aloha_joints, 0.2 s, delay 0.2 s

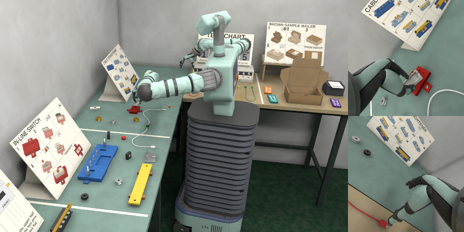R joints -52 76 53 131 93 -62 37, 311 -460 135, 0 0 -100, 100 0 0, 81, tips 13 -10 103, 18 89 104, 3 90 105. L joints 77 47 -75 113 69 -90 107, 495 66 72, 0 0 -100, -99 14 0, 10, tips 13 -24 104, 13 -55 105, 5 -37 53. Torso joints 251. Base. Camera -181 1831 970, 22 -86 -47, -97 -26 3
[1.351, 0.820, -1.314, 1.978, 1.198, -1.569, 1.874, 0.13, 0.013, -0.024, 0.104, 0.013, -0.055, 0.105, 0.005, -0.037, 0.053, -0.916, 1.320, 0.919, 2.285, 1.616, -1.080, 0.648, 1.00, 0.013, -0.010, 0.103, 0.018, 0.089, 0.104, 0.003, 0.090, 0.105, 0.251, 0.000, 0.000, 0.000]

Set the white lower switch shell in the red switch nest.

[1.362, 0.744, -1.323, 1.854, 1.213, -1.629, 1.974, 0.00, 0.014, -0.034, 0.101, 0.014, -0.046, 0.102, 0.005, -0.038, 0.053, -0.916, 1.319, 0.919, 2.285, 1.616, -1.080, 0.647, 1.00, 0.013, -0.010, 0.103, 0.018, 0.089, 0.104, 0.003, 0.090, 0.105, 0.251, 0.000, 0.000, 0.000]
